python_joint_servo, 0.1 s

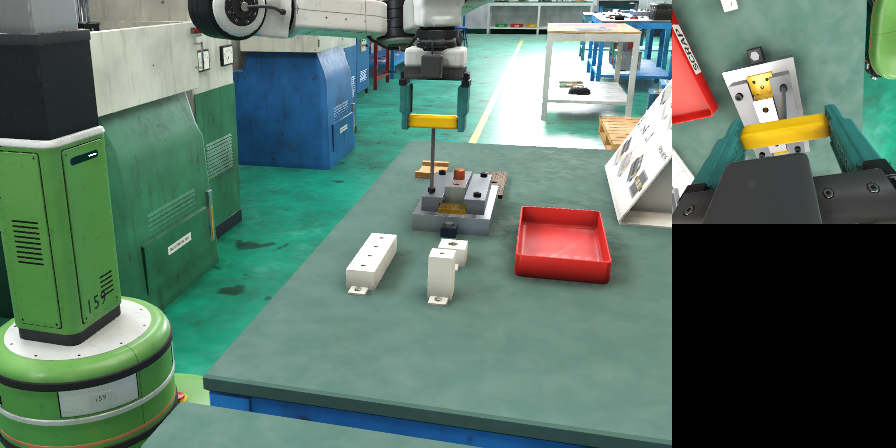R joints -51 83 78 115 -88 -103 28, 714 -32 180, 0 0 -100, -100 0 0, 83. Torso joints 386. Base. Camera 911 -1238 398, -28 91 -31, 96 29 -1
arm.servo_j([-0.895, 1.448, 1.368, 2.004, -1.540, -1.805, 0.483])
arm.gripper.move(0.083)
torso.move(0.386)
base.move(0.000, 0.000, 0.000)

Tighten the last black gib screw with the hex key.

arm.servo_j([-0.898, 1.443, 1.378, 2.004, -1.532, -1.796, 0.957])
arm.gripper.move(0.073)
torso.move(0.389)
